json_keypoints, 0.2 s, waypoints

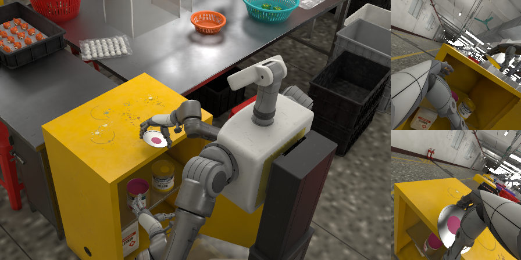R 533 10 481, 12 18 -98, 93 31 18, 102, tips 8 -18 128, 25 100 135, 6 100 135, -11 100 131. L 358 153 345, 40 -86 -31, -91 -37 -17, 104, tips 7 25 126, 24 -127 125, 6 -127 126, -11 -127 122. Camera -510 966 1797, 49 -57 -66, -73 -68 5
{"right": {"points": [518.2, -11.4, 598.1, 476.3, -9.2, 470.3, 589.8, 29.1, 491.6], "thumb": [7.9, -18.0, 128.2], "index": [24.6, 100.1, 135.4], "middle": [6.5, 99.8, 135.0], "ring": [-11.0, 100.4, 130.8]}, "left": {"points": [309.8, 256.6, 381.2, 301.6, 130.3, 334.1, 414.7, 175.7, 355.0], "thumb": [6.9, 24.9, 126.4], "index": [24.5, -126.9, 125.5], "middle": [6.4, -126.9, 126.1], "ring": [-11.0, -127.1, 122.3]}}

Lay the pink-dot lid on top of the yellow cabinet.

{"right": {"points": [576.2, -18.6, 598.7, 532.7, -14.3, 474.9, 632.0, 21.6, 486.9], "thumb": [3.9, -14.1, 128.2], "index": [24.7, 95.9, 135.3], "middle": [6.5, 98.8, 135.0], "ring": [-10.9, 99.6, 130.9]}, "left": {"points": [309.9, 256.6, 381.3, 301.6, 130.3, 334.3, 414.8, 175.7, 355.2], "thumb": [6.7, 25.2, 125.7], "index": [24.4, -127.5, 125.0], "middle": [6.8, -127.8, 125.4], "ring": [-11.7, -127.5, 123.0]}}
